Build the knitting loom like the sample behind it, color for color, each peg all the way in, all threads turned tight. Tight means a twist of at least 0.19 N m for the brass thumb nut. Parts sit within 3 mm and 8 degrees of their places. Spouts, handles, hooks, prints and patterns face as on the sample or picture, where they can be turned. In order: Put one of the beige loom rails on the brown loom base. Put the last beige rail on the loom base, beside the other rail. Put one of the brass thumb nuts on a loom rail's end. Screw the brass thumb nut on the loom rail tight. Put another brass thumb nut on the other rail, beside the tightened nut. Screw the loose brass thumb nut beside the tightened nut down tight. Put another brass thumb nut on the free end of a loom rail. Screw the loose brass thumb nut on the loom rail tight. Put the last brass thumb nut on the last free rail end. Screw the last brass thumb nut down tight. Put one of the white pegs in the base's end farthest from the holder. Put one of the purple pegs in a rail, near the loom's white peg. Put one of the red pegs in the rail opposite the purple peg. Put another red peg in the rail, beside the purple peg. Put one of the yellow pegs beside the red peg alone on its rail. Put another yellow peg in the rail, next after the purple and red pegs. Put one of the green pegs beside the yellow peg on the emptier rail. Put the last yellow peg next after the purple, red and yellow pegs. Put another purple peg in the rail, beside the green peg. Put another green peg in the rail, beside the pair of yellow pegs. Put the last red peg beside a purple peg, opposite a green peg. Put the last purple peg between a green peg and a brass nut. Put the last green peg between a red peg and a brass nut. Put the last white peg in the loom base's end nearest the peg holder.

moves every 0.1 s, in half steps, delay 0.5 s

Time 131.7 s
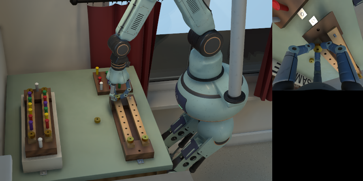C537 R494773606499600500548500413019t500483645i516508645m485508646e540640626

R500498498500604502500i478492488m521487486
R500498498500604502500
R500498498498604500500
R500498500498604500500
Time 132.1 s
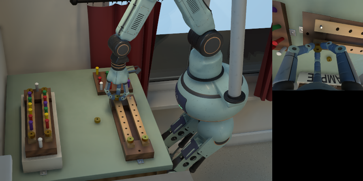C537 R494773606499600500474500404019t500483645i516508645m485508646e540640626

R498498500500604500500i480490489m523487485
R498498500500604500500
R500498500500606502500
R500498500500604502500
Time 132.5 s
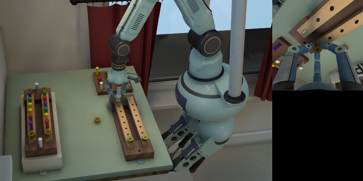C537 R494773606499600501414500449019t500483645i515509645m484507646e541640626

R500500500498604500500
R500500500498604500500
R500498500500604500500
R500498500500602500500
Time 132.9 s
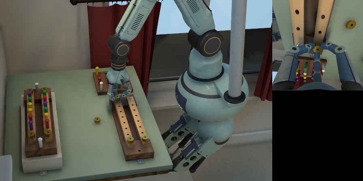C537 R494773606500600500403500525019t500483645i515509645m484507646e540640626

R500500500500602500500
R500500500500604500500
R500498500500604500500
R500498500500604500500
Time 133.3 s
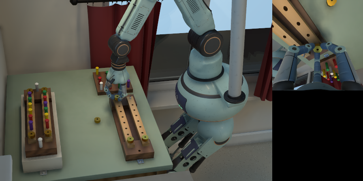C537 R494773606499600500449500586019t500483645i515509646m484507646e540640626

R500500500500594500500t500509496i489495495m512493494
R500500498500574500500t500501500i499500500m501500500
R500498498500548500500t500498500i502501500m498501500
Rt500496500i503502500m496501500
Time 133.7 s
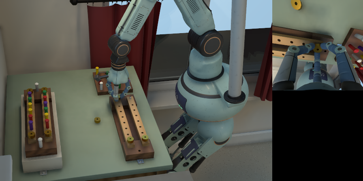C537 R494773606499600500523500597019t500483645i515509646m484507646e540640626

R500500500500492500500t500492500i505503500m493503500
R500500500500468500500i506504500m494504500
R500500500500444500500i504503500
R500498500500418500500m499502500
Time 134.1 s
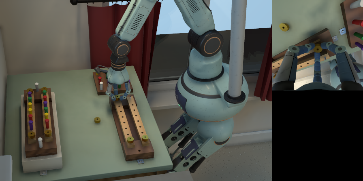C537 R494773606500600500576500566022t500482646i517510646m484509647e540640626

R500498500500402500500
R500500500500398500500
R500500500500398500500
R500498500500396500500
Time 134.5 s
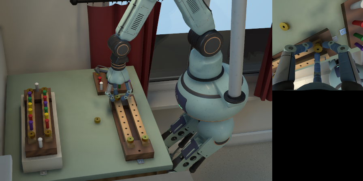C537 R494773606500600500571500570034t500475646i521512646m478511646e540640626

R500498500500396500500
R500500500500396500500
R500500500500396500500
R500500500500398500500
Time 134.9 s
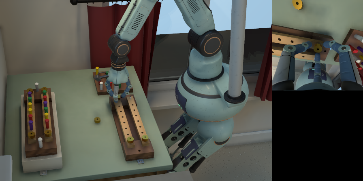C537 R494773606499600500502500600038t500474646i523514646m477513646e541640626

R500500500500398500500
R500500502502396500500
R500500502502396500500
R500500500500396498500
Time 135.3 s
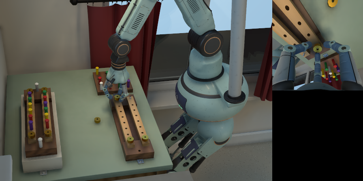C537 R494772606499600500438499579038t500474646i523514646m477513646e541640626

R500500500500396498500
R500500500500396500500
R500500500500398500500
R500500500500398500500
